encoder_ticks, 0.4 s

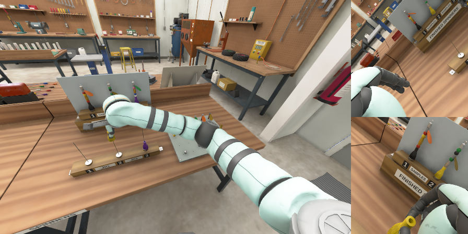R joints 78 20 -50 90 71 -97 100, 545 95 177, -4 29 -96, 99 14 0, 3, tips 15 27 90, 16 48 92, 5 38 53. L joints -35 84 81 132 131 -105 65, 307 402 318, 0 0 -100, -100 0 0, 81, tips 13 10 103, 18 -89 104, 3 -90 105. Torso joints 227. Base. Head -20 32. Camera 153 -29 550, 72 -30 -63, -34 -94 5
2939,2275,1483,3068,2859,939,3191,3,15,27,90,16,48,92,5,38,53,1646,3002,2965,3555,3535,855,2782,81,13,10,103,18,-89,104,3,-90,105,227,0,0,2048,1818,2407

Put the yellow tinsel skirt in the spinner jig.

2867,2261,1445,3051,2758,1027,3156,0,15,31,88,16,43,89,6,38,53,1646,3002,2965,3555,3535,855,2782,81,13,10,103,18,-89,104,3,-90,105,227,0,0,2048,1819,2407
